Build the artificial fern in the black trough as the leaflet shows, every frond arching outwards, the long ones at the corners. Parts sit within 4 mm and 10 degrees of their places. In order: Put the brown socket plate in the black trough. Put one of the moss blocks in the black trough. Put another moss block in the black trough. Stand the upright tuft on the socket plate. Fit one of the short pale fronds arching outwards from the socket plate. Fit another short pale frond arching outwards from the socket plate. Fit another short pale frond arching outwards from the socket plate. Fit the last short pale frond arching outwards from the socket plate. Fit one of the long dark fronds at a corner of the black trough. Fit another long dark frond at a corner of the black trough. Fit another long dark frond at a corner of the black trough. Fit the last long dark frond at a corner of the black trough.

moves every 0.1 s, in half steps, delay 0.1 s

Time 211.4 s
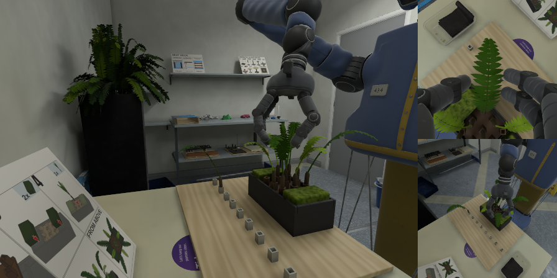C510 R543522372475590464414496551048t500463676i515534678m485533678e548402500

Rt500498500
hold
hold
hold
R503482498
R502464499500502500500t500496500i500504500m500503500e513480510
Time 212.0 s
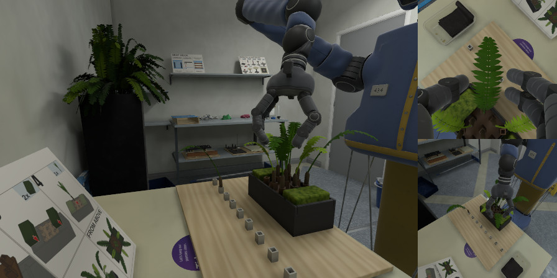C510 R543521372475590464414496551054t500461676i515537678m485538678e549401500

R493446510502506499500
R481440524502510499500
R459456545500520500500
R442480566500528500500
R433494574502532499500e502502550
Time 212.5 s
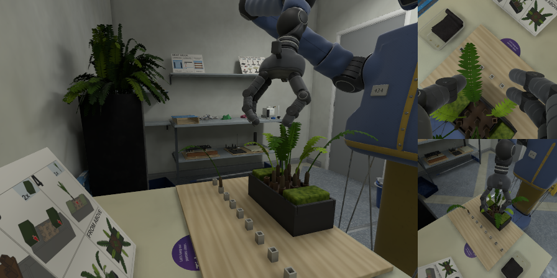C510 R535511382470590468422496562060t500458676i515541678m485540678e553396510

R432498576502534499500e503502548
R433506574502534499500e499510543
R436516575502532499500e495518541
R439526575503532500500e492522536
R440534574501532502500e489526533
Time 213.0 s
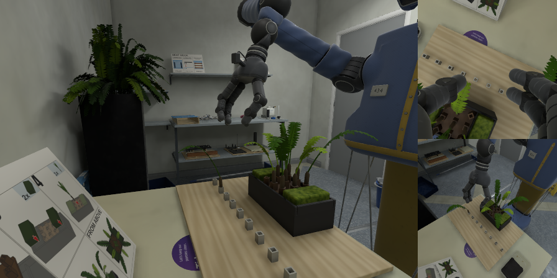C510 R518513401465591477441498581061t500458676i515541678m485540678e553397520

R442542570500530500500e485530531
R444546569502530499500e483534525
R449546565503528500500e484534522
R456544558501524502500e487532520
R468532544501520502500
